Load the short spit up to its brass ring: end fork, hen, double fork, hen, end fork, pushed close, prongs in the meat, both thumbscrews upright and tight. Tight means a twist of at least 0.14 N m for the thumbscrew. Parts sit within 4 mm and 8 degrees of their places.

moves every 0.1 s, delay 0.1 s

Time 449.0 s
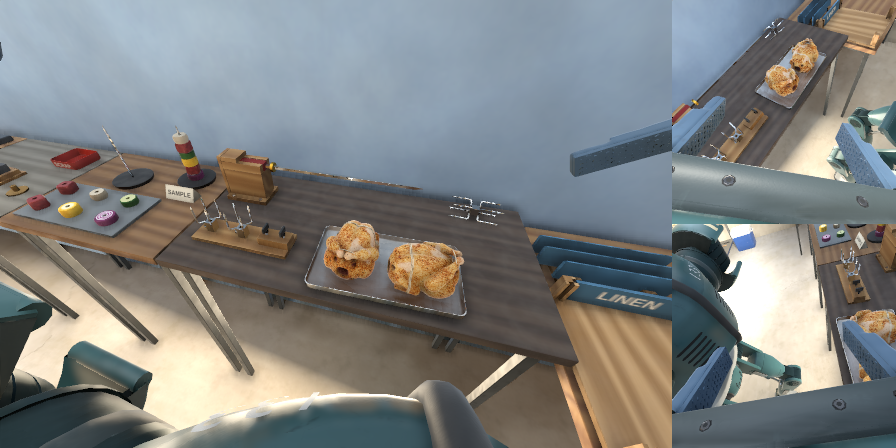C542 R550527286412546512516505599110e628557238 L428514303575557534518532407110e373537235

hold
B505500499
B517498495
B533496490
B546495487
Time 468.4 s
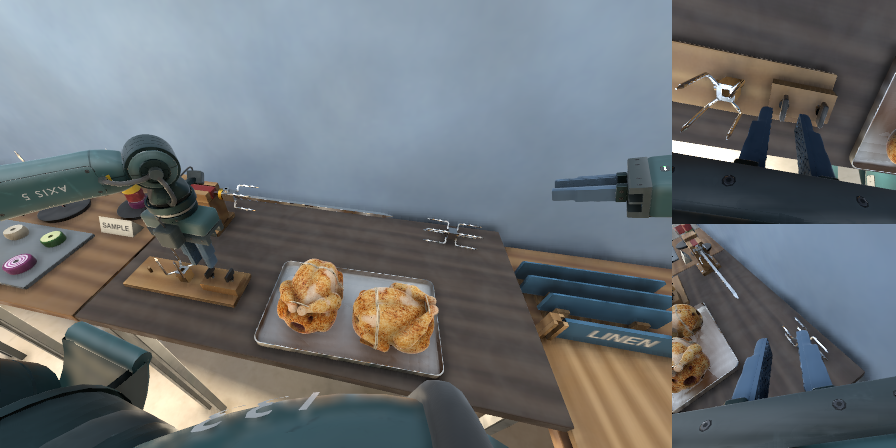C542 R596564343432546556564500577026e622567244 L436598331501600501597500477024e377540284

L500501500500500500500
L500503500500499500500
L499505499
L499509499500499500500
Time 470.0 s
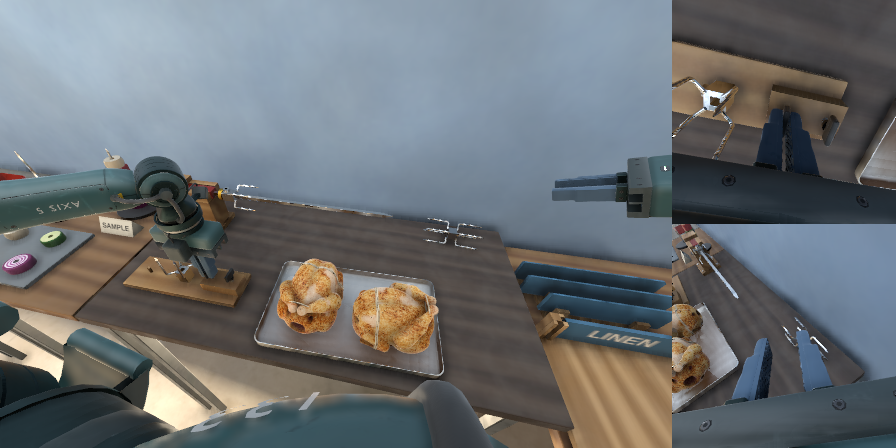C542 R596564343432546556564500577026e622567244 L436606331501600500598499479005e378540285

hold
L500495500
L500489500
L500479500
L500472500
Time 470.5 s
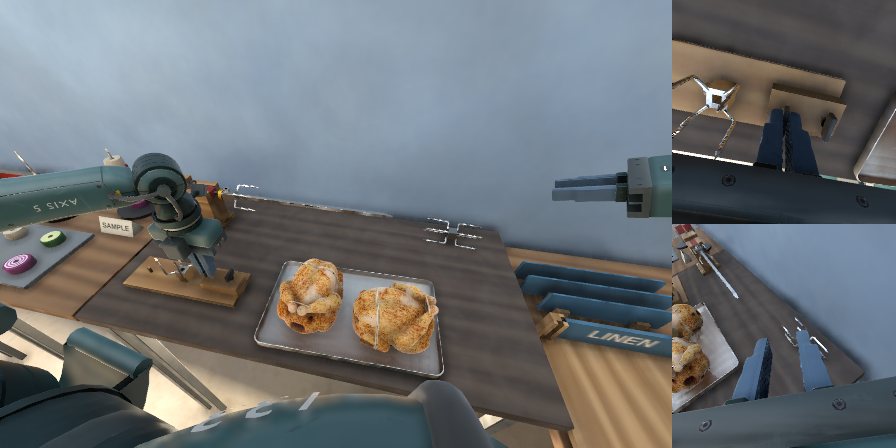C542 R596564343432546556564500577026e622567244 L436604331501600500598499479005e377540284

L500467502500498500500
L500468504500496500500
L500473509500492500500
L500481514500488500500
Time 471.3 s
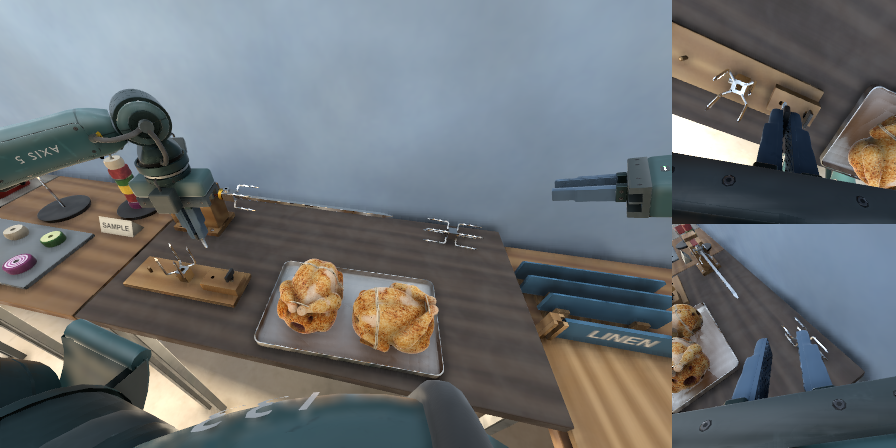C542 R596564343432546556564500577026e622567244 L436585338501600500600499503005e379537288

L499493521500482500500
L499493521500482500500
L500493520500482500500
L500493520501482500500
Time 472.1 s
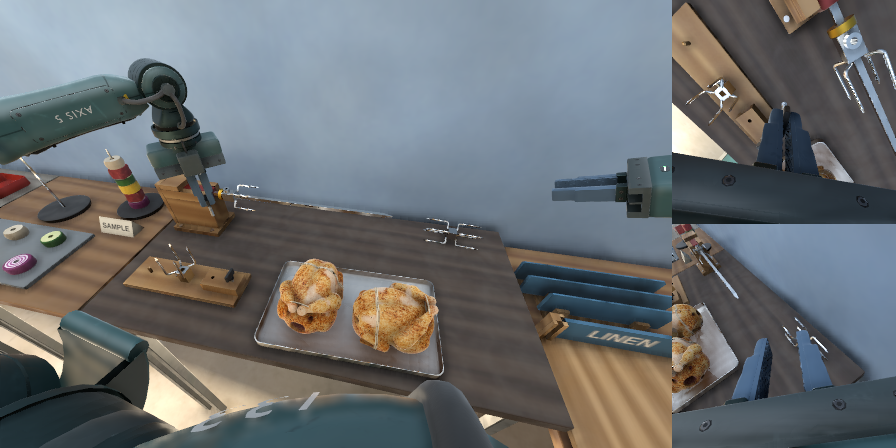C542 R596564343432546557564500577026e622567244 L435579356500600500584500554005e387532299

L499493520501482500500
L500493520500482500500e511491511
L500493521500482500500
L499493521501482500500
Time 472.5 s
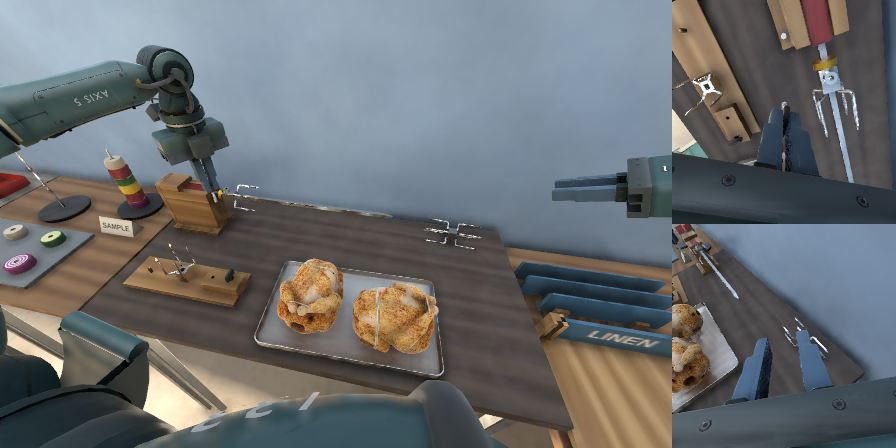C542 R596564343432546557564500577026e622567244 L435576364500600500567500574005e391529304

L499494520500482500500
L499494520500483500500
L500495518500484501500
L500498516501486501500
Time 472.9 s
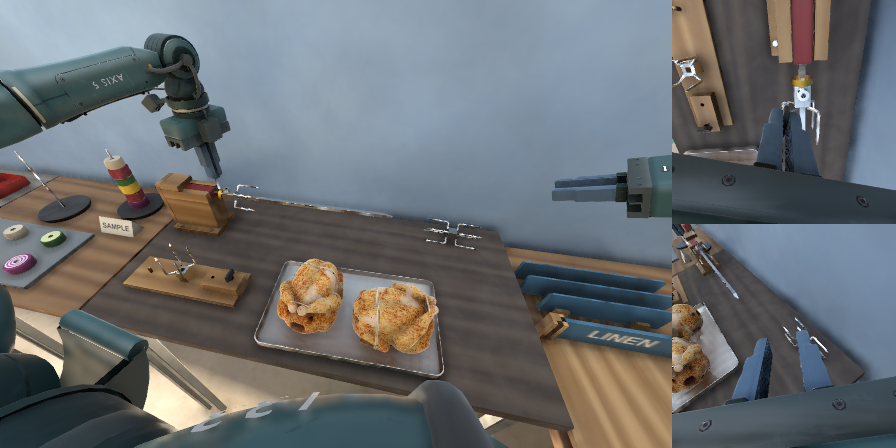C542 R596564343432546556564500577026e622567244 L434573373501600500545500589005e396527309

L499502511501490500500
L499505507500494500500
L500505503
L500504501
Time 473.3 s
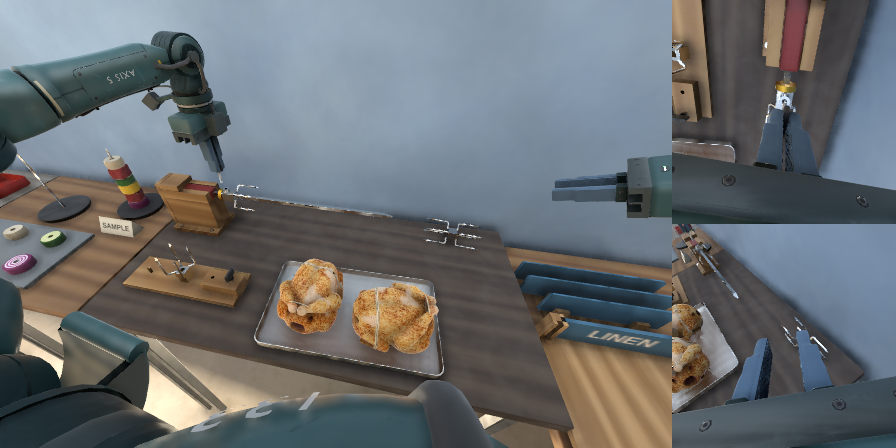C542 R596564343432546556564500577026e622567244 L434573378500600500530500595005e400526312

L500503500
hold
hold
hold
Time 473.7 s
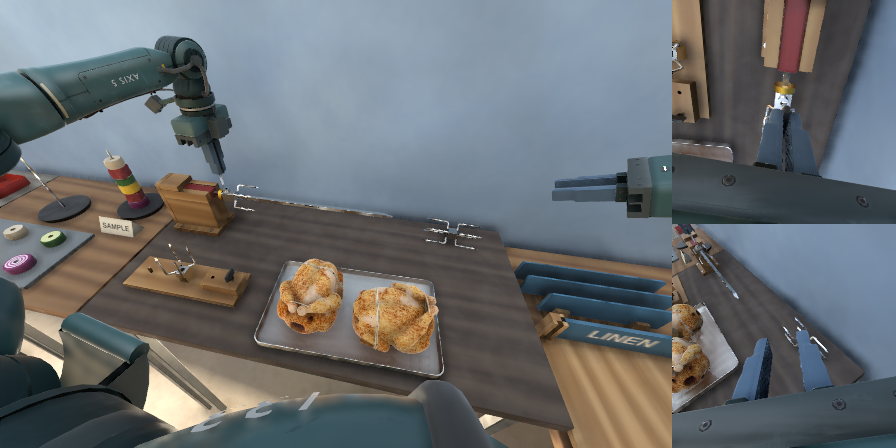C542 R596564343432546556564500577026e622567244 L434575379500600500530500595005e400527312

L501501499
L503503498
L502503498
L501502499
L500502500
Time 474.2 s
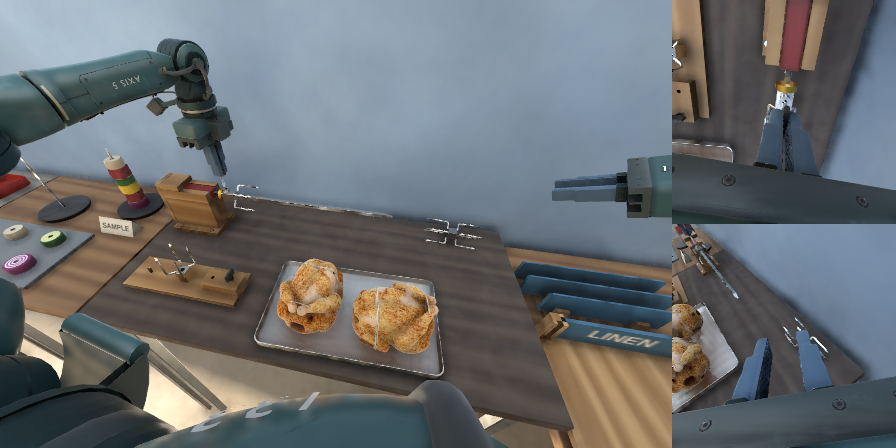C542 R596564343432546556564500577026e622567244 L435576378500600500530500595005e400527312

hold
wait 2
L500501500
L501502500501500500500
L500504500
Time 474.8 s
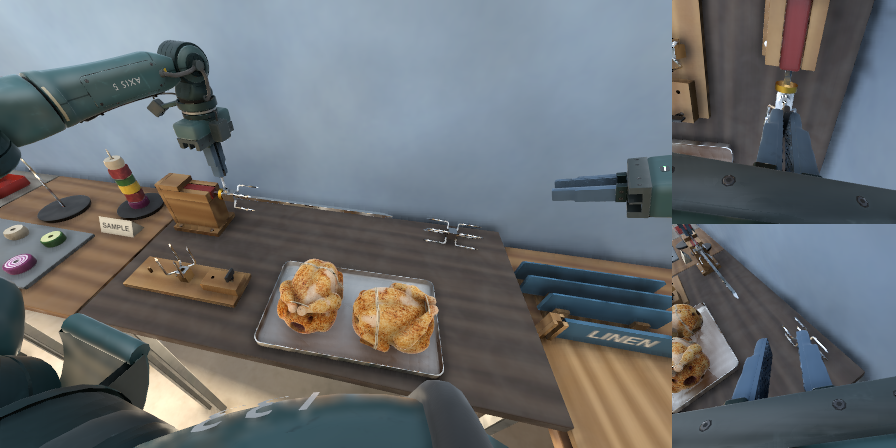C542 R596564343432546556564500577026e622567244 L435576378500600500530500595005e400527312

L500504500
L500505500
L500505500
L500505500
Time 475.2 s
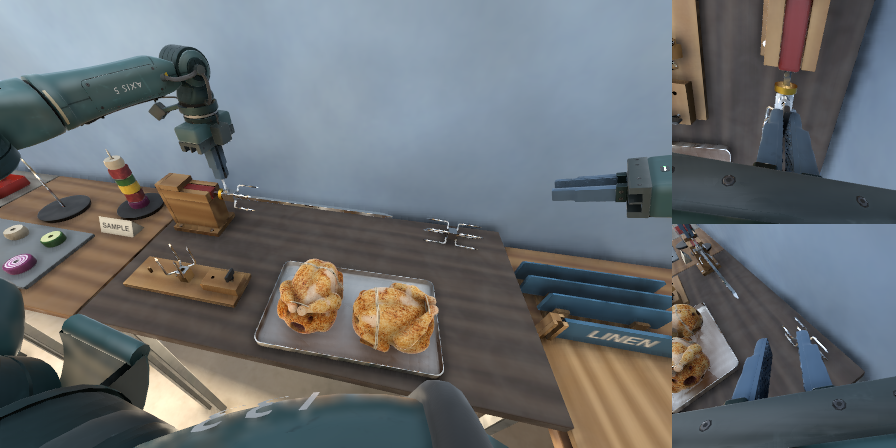C542 R596564343432546556564500577026e622567244 L435578378500600501530499595005e399528312

L500505500
L500505500
L500504500
L500500500
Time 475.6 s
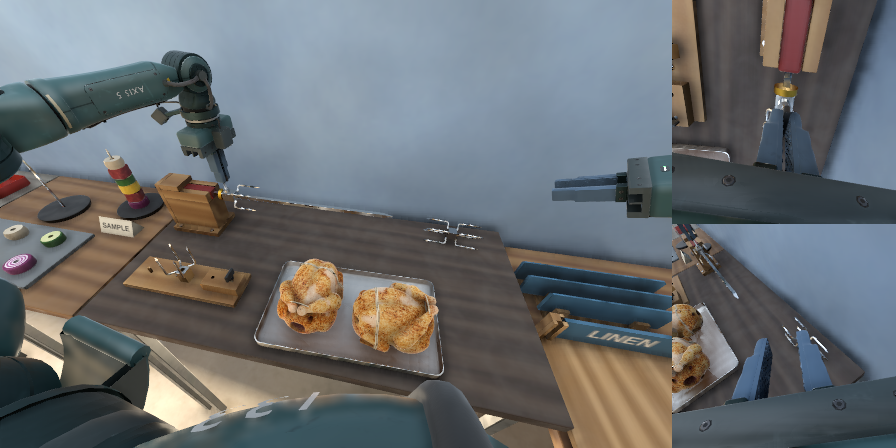C542 R596564343432546556564500577026e622567244 L435580378500600501530499595005e399528312

hold
hold
hold
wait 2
L499500500500500500510
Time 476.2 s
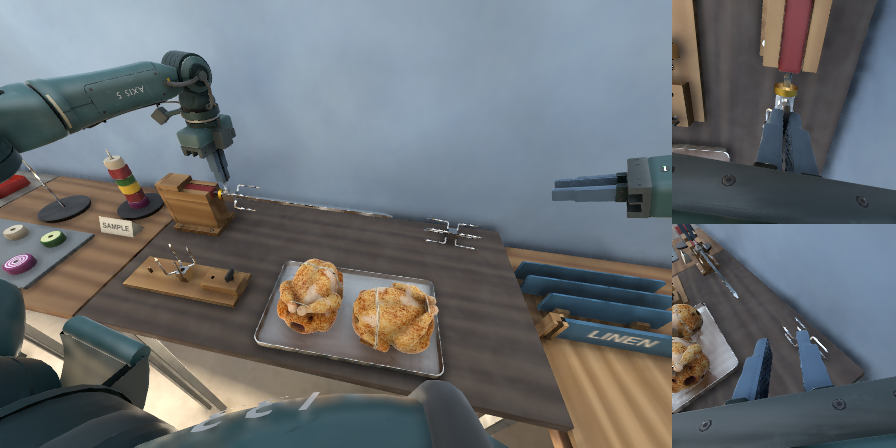C542 R596564343432546556564500577026e622567244 L435580378500600501530499595005e399528312

L499500500500500500508
hold
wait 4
L499500500
L499500501500500500487
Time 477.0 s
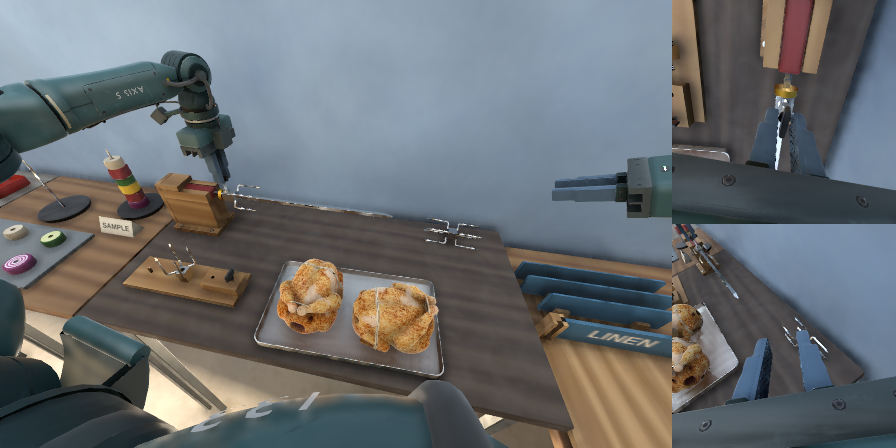C542 R596564343432546556564500577026e622567244 L435580378500600501530499595013e399528312

L499500501
hold
hold
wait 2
L500500500500521500500
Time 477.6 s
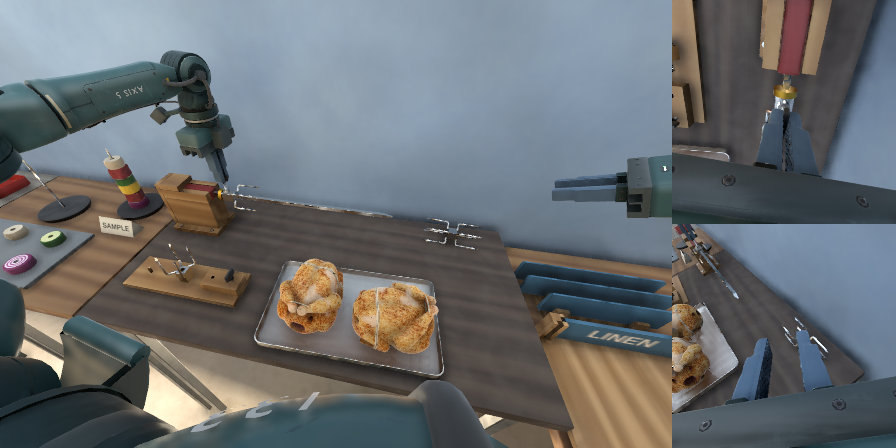C542 R596564343432546556564500577026e622567244 L435580378500600501530499595005e399528312

L500500500500543500500
L500500500500552500500
L500500499500553500500
L499500499500553500500
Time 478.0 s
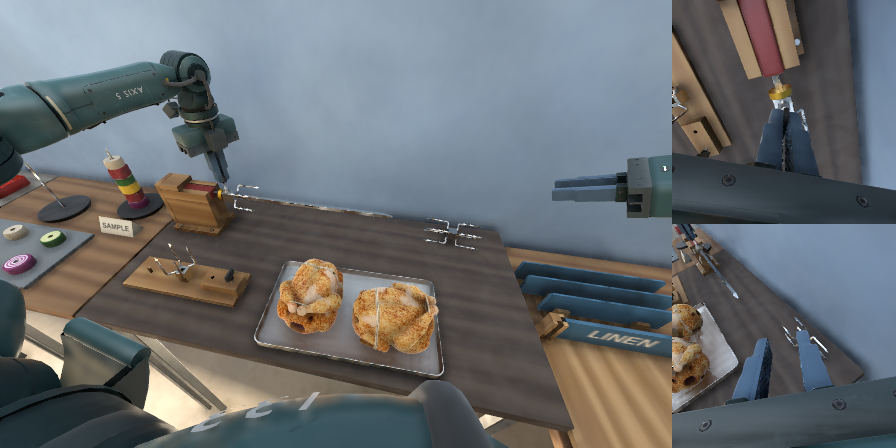C542 R596564343432546556564500577026e622567244 L435580378500600501572499569005e399529312

L499500499500553501500e500498500
L500500500500553501500
L500500500499553501500
L499500500499553501500
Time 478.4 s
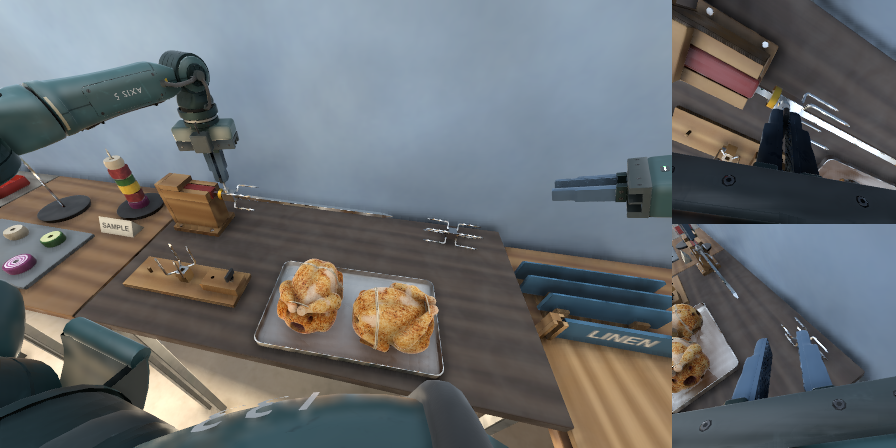C542 R596564343432546556564500577026e622567244 L435580378501600502600499498005e399529312

L499500499500553501500
L499500499500553501500
L499500500499553501500
L499500500499553501500e501498500
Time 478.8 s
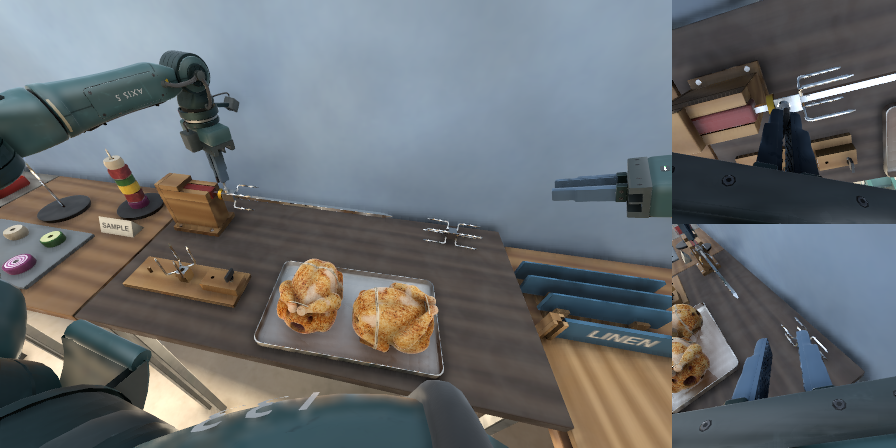C542 R596564343432546556564500577026e622567244 L435580378500600502570501429005e399530312

L498500500500553501500
L498500500500552501500
L498500500500553501500
L498500500500553501500
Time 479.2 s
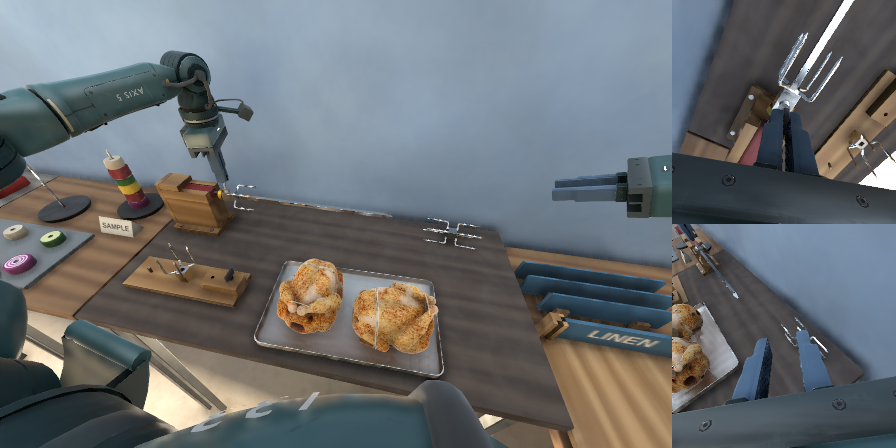C542 R596564343432546556564500577026e622567244 L435580378501600501499501400005e399530312

L498500500500552501500
L498500501500552501500e500497499
L498500501500553501500
L498500501501553501500
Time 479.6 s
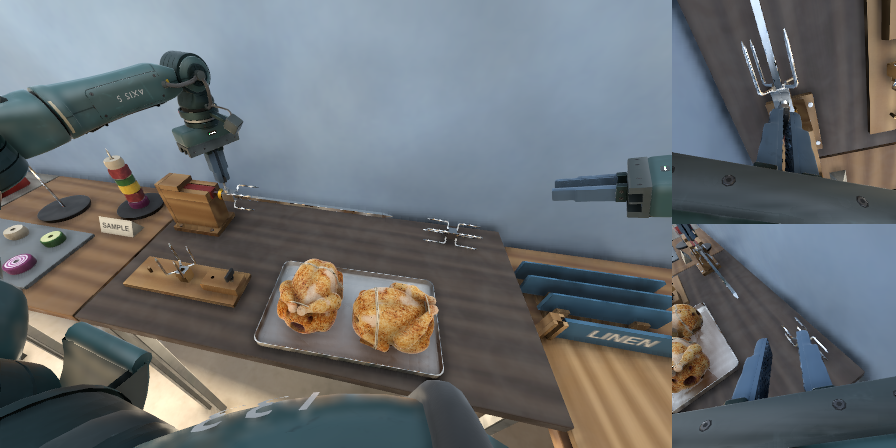C542 R596564343432546556564500577026e622567244 L435580378501600500429501430005e399530312

L499500501501553501500
L499500501500552501500
L499500501500549501527
L499500500501532501500
